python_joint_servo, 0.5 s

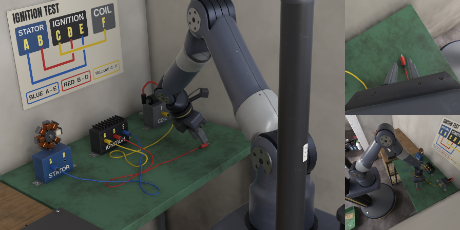R joints 15 51 81 -40 50 110, 525 -237 39, -5 -50 -87, -99 13 -2, 28. Torso joints 454. Base. Camera -522 882 774, 66 -64 -39, -71 -70 -5
arm.servo_j([0.260, 0.888, 1.422, -0.697, 0.873, 1.918])
arm.gripper.move(0.028)
torso.move(0.454)
base.move(0.000, 0.000, 0.000)

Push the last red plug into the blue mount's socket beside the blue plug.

arm.servo_j([0.266, 0.910, 1.419, -0.712, 0.860, 1.929])
